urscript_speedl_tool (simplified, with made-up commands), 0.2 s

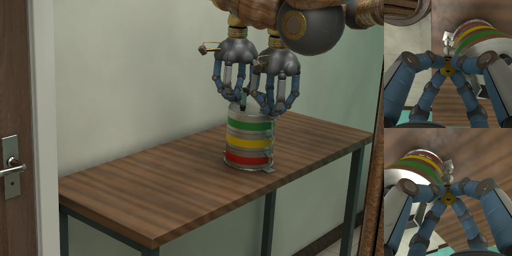R 148 519 1898, 0 100 0, 44 0 90, 18, tips 0 -18 177, 20 -2 177, 2 19 177, -18 2 176. L 254 518 1758, 0 100 0, -99 0 -14, 18, tips 0 19 178, 19 0 177, 0 -19 178, -19 0 178. Camera 711, 1 32 95, 100 -4 0

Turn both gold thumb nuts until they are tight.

right: speedl(in_tool([0.001, 0.003, 0.000, 0.01, -0.01, 0.03]), a=5)
right: rq_move(250)
right: set_thumb([0.000, -0.029, 0.022])
right: set_index([0.037, 0.005, 0.037])
right: set_middle([-0.007, 0.037, 0.037])
right: set_ring([-0.042, -0.008, 0.037])
left: speedl(in_tool([0.000, 0.000, 0.000, 0.00, 0.00, 0.00]), a=5)
left: rq_move(251)
left: set_thumb([0.000, 0.000, 0.000])
left: set_index([0.000, 0.000, 0.000])
left: set_middle([0.000, 0.000, 0.000])
left: set_ring([0.000, 0.000, 0.000])
